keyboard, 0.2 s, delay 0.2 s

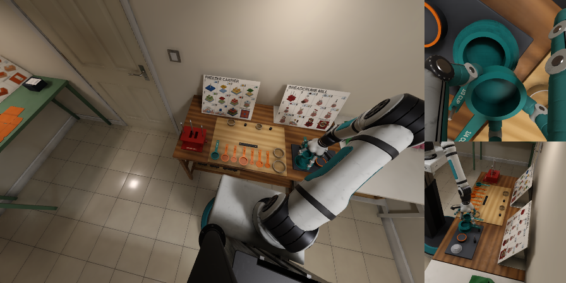R 609 843 360, 0 100 0, -84 0 54, 58, tips 0 -37 146, 97 -31 142, 22 30 147, -22 30 146, -94 -31 142. Base. Camera 964, 0 88 47, 100 0 0

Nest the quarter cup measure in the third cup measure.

> d3 f10 s2 x15
